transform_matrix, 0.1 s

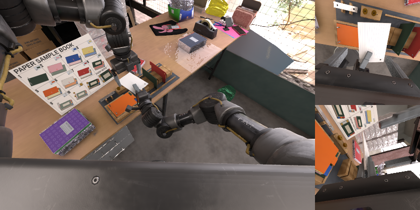R 547 133 912, 88 48 -4, 7 -5 100, 4. L 556 153 971, 0 0 -100, 67 -74 0, 110. Base. Camera 119 2 1427, 52 1 -85, 2 -100 0
right matrix: -0.477 0.070 0.876 0.547 0.876 -0.047 0.481 0.133 0.074 0.996 -0.039 0.912; gripper: 0.004
left matrix: 0.741 0.671 -0.001 0.556 0.671 -0.741 -0.003 0.153 -0.003 0.002 -1.000 0.971; gripper: 0.110
base: 0.000 0.000 0.000

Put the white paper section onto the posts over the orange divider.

right matrix: -0.495 -0.001 0.869 0.544 0.869 0.005 0.495 0.139 -0.004 1.000 -0.002 0.909; gripper: 0.000
left matrix: 0.620 0.784 -0.001 0.561 0.784 -0.620 -0.004 0.141 -0.003 0.002 -1.000 0.951
